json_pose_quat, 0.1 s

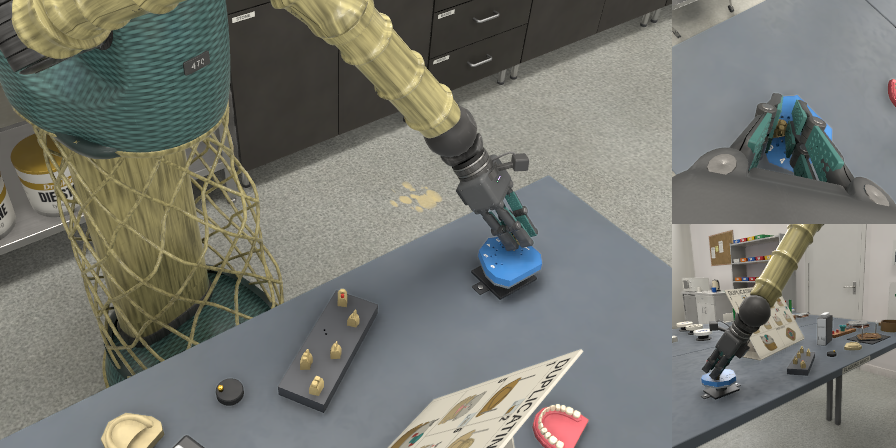R 815 180 1033, 61 17 -77, 27 -96 0, 16. Base. Camera 1196 -724 1951, -48 54 -69, 75 67 0
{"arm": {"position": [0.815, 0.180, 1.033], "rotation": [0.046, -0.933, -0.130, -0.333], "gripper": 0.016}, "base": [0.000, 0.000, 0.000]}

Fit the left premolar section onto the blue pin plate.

{"arm": {"position": [0.816, 0.179, 1.031], "rotation": [0.045, -0.933, -0.130, -0.332], "gripper": 0.031}}
